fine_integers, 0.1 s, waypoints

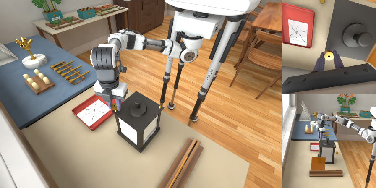R 778 -63 223, 0 0 -100, -40 91 0, 26. Base. Camera 995 247 662, -55 -43 -71, -61 79 -1
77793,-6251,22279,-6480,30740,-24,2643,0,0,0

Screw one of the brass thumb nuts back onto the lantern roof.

77625,-6364,21710,-6356,30736,-41,47,37,-18,-1
